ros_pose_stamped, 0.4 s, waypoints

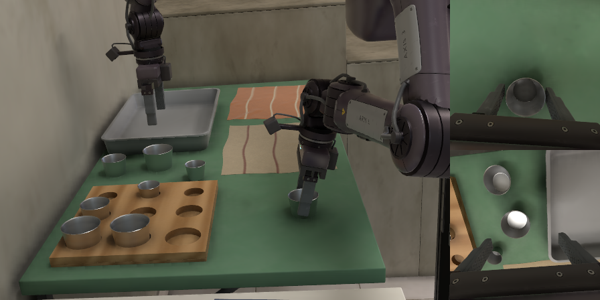R 560 -239 132, 0 0 -100, 0 -100 0, 110. L 235 58 30, 23 0 -97, 1 -100 1, 66. Base. Camera 272 1133 556, 9 -93 -36, -99 -7 -8
right_pose: {position: {x: 0.5598, y: -0.2389, z: 0.1322}, orientation: {x: -1.000, y: 0.002, z: 0.001, w: 0.001}}
right_gripper: {position: 0.1100}
left_pose: {position: {x: 0.2354, y: 0.0579, z: 0.0298}, orientation: {x: 0.994, y: 0.005, z: 0.113, w: 0.002}}
left_gripper: {position: 0.0663}
base: {forward: 0.0000, left: 0.0000, turn_left: 0.000}

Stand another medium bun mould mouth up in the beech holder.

right_pose: {position: {x: 0.5598, y: -0.2389, z: 0.1322}, orientation: {x: -1.000, y: 0.002, z: 0.001, w: 0.000}}
left_pose: {position: {x: 0.2351, y: 0.0574, z: 0.0298}, orientation: {x: 0.994, y: 0.005, z: 0.112, w: 0.001}}
left_gripper: {position: 0.0618}
base: {forward: -0.0001, left: 0.0000, turn_left: 0.000}
